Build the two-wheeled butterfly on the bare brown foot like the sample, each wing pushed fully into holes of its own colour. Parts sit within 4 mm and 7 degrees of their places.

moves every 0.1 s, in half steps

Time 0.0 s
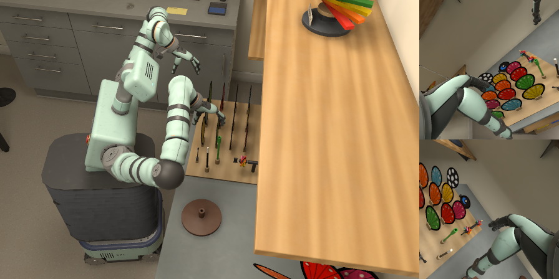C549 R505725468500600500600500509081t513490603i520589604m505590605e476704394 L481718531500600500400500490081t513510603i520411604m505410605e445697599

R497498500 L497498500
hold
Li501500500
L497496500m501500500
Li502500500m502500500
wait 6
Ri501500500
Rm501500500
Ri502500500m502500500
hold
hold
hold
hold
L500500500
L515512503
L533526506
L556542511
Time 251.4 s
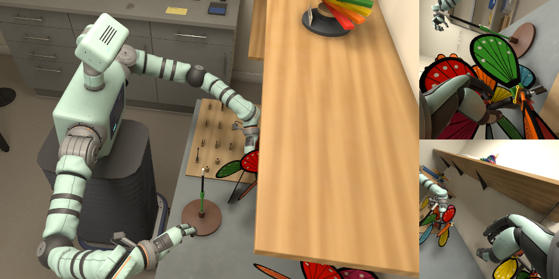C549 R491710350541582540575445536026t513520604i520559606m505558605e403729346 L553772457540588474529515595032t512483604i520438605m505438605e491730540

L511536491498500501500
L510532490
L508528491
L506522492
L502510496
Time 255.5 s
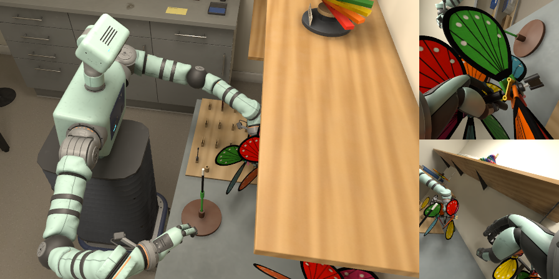C549 R491710349541582540575445536026t513520604i520559606m505558605e403729346 L556766454540588474528515595004t513469604i521449606m505457603e492726534

hold
hold
L495478504i496515493m500504498
L494458502
L487442503501500504500
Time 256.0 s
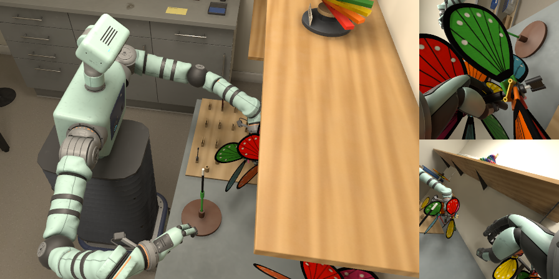C549 R491710349541582540575445536026t513520604i520559606m505558605e403729346 L556763454540588474528515595004t513470604i520449605m505457603e492724535

L480434504504498507500
L470430504506494511500
L458430503507490515500e506446516
L454432504507490518500e503442516
L451432504508490519500
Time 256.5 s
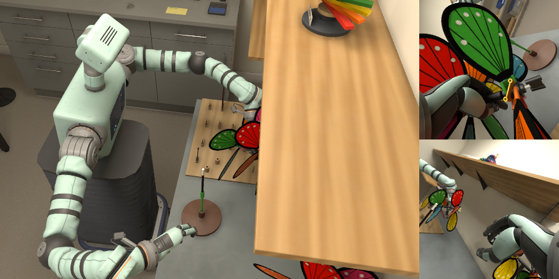C549 R491710349541582540575445536026t513520604i520559606m505558605e403729346 L547744455531593481521513597004t513470604i519449605m505457603e494711540

L451432504508490519500
L451434504508490519500
L451436504508490519500
L451436504508490519500t502477489i498516493m500503499
L454436504508490519500
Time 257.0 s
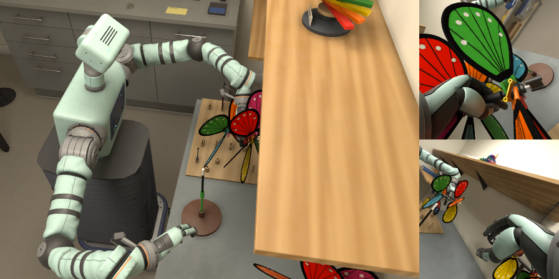C549 R491710349541582540575445536026t513520604i520559606m505558605e403729346 L534727455515598492509507599004t513469604i519449605m505457603e492696543

L454440504507492518500
L455442506508492516500e488454495
L458446506508492516500e488452489
L466456502506494513500
L476468502503496510500
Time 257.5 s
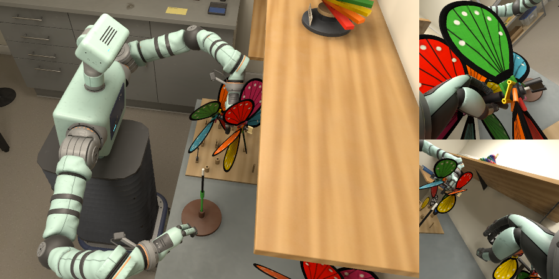C549 R491710349541582540575445536026t513520604i520559606m505558605e403729346 L522713456500600499500501600004t513469604i520449605m505456604e489684542

L487482503
L495494504501498502500
hold
hold
hold
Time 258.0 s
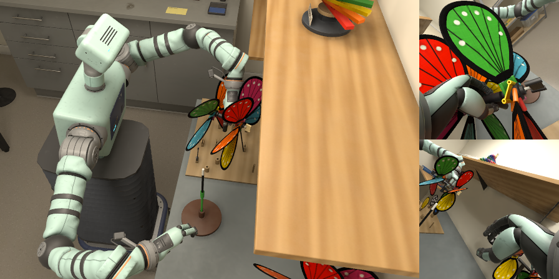C549 R491710349541582540575445536026t513520604i520559606m505558605e403729346 L521711456498600501499499600004t513469604i520449605m505456604e489683541

L492496491500498497500
L485496479500494497500
L479496465502492496500
L474496456503492495500
L472498450502494496500
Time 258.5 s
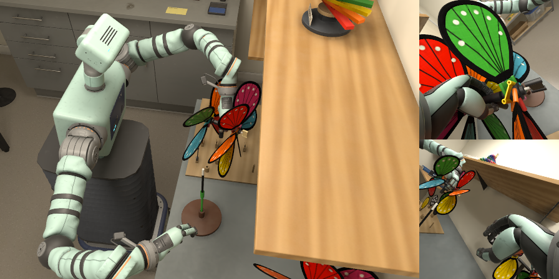C549 R491710349541582540575445536026t513520604i520559606m505558605e403729346 L516711447501600503493497600004t513469604i520449605m505456604e488680536

L472496448500496497500
L472496448
L470496447
L470498447
L472498448e485492450
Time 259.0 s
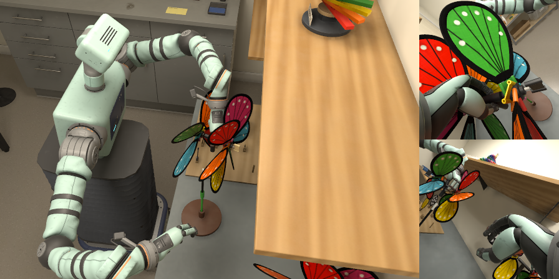C549 R491710349541582540575445536026t513520604i520559606m505558605e403729346 L509711432501600503492497600004t513469604i520449605m505456604e486679524

L474498449e486494445
L473496452
L477498459
L481500467
L483500473
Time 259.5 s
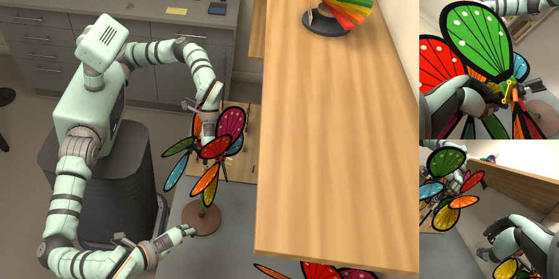C549 R491710349541582540575445536026t513520604i520559606m505558605e403729346 L503712419501600503492497600004t513469604i520449605m505456604e482678511

L486498480
L491498489
hold
hold
Lt503477489i497517493m499503499
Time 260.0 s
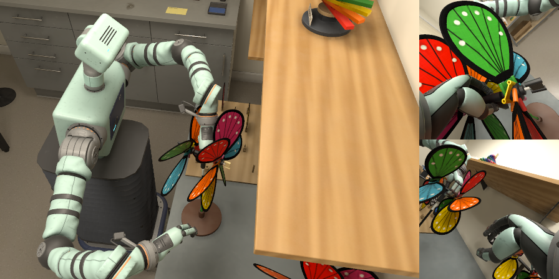C549 R491710349541582540575445536026t513520604i520559606m505558605e403729346 L502712417502600503492497600004t513469604i520449605m505456604e481678508

hold
hold
hold
L495498504
L495502504502498499500
